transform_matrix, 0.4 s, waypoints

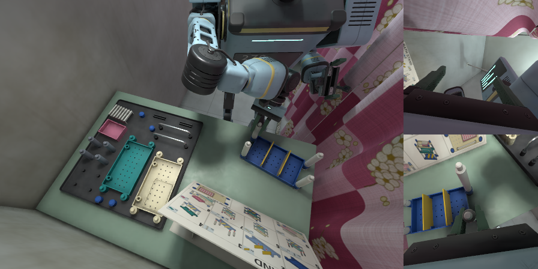R 389 -47 92, 49 -32 -81, -54 -84 0, 21. L 252 223 224, 55 -24 80, -81 9 58, 110. Base. Camera 741 -231 741, -46 -4 -89, -2 100 -3
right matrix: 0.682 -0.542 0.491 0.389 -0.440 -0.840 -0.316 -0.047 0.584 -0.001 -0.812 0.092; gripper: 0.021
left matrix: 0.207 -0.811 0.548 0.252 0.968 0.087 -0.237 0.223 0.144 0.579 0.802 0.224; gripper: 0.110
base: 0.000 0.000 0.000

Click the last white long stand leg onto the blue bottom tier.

right matrix: 0.687 -0.542 0.484 0.389 -0.442 -0.840 -0.314 -0.047 0.577 0.002 -0.817 0.092; gripper: 0.036
left matrix: 0.207 -0.811 0.548 0.252 0.968 0.087 -0.237 0.223 0.145 0.579 0.802 0.224
